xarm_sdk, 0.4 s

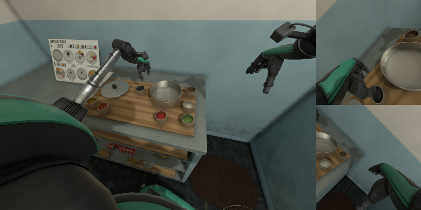R 581 -80 256, 0 0 -100, 91 42 0, 96, tips 15 -12 123, 21 106 124, 4 106 125, -13 107 122, -28 104 102. L 571 418 136, 0 1 -100, -100 1 0, 29, tips 15 -16 124, 15 -77 125, 6 -44 74, -10 -40 66, -22 -39 59. Base. Camera 113 43 505, 57 37 -73, 50 -86 -5
right.set_servo_cartesian([580.5, -79.7, 255.5, -179.8, -0.2, 114.6])
right.set_gripper_position(850)
right.move_thumb(15.0, -12.0, 123.1)
right.move_index(21.1, 105.6, 124.2)
right.move_middle(4.0, 106.3, 125.3)
right.move_ring(-12.5, 106.7, 121.6)
right.move_little(-28.1, 104.4, 102.2)
left.set_servo_cartesian([570.9, 417.6, 136.4, 179.9, 0.4, -90.8])
left.set_gripper_position(261)
left.move_thumb(15.2, -16.1, 124.5)
left.move_index(14.8, -77.5, 125.3)
left.move_middle(6.1, -43.7, 74.4)
left.move_ring(-9.8, -40.2, 66.0)
left.move_little(-21.6, -39.1, 59.2)
base.move(0.0, 0.0, 0.0)

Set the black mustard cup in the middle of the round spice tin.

right.set_servo_cartesian([580.7, -80.0, 255.4, -179.8, -0.2, 114.6])
left.set_servo_cartesian([548.0, 442.1, 106.1, 180.1, 0.2, -97.3])
left.set_gripper_position(406)
left.move_thumb(15.2, -5.0, 124.5)
left.move_index(14.8, -88.7, 125.3)
left.move_middle(6.1, -43.7, 73.8)
left.move_ring(-9.8, -40.4, 65.7)
left.move_little(-21.4, -39.1, 59.2)
